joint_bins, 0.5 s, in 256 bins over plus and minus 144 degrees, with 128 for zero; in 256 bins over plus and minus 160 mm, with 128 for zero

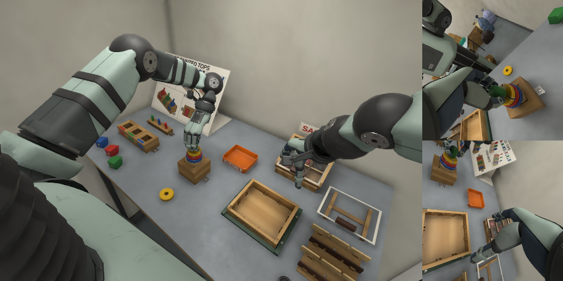R joints 134 36 55 120 42 1 -40, 481 -93 202, 0 0 -100, 83 56 -1, 81, tips 13 -11 103, 20 89 104, 5 90 105, -8 34 56. L joints 117 6 -2 63 -56 -93 -126, 483 213 141, -1 -1 -100, 100 5 -1, 22, tips 13 -21 104, 17 -57 105, 3 -55 105, -10 -55 102. Torso joints 757. Base. Camera 81 -111 577, 65 42 -63, 54 -84 0

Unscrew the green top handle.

128 128 128 128 128 128 128 255 128 128 128 128 128 128 128 128 128 128 128 128 134 139 131 139 141 144 146 11 129 114 124 127 136 126 128 131 127 128 130 128 128 128 128 128
